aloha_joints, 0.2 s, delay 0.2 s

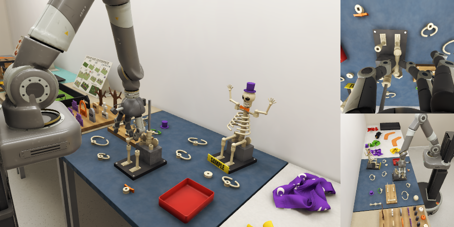R joints -1 27 20 133 -33 24 -61, 430 128 145, 4 1 -100, -15 99 0, 5, tips 0 -16 176, 30 95 176, 0 13 178, -30 95 176. Torso joints 834. Base. Camera -13 -755 636, 54 76 -37, 82 -56 5
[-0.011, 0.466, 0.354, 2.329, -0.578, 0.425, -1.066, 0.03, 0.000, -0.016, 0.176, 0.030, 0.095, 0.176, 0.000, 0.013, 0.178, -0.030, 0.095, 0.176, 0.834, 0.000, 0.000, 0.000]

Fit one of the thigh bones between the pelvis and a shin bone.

[-0.024, 0.472, 0.343, 2.325, -0.587, 0.424, -1.055, 0.00, 0.000, -0.005, 0.171, 0.030, 0.094, 0.177, 0.000, -0.004, 0.170, -0.030, 0.095, 0.176, 0.834, 0.000, 0.000, 0.000]
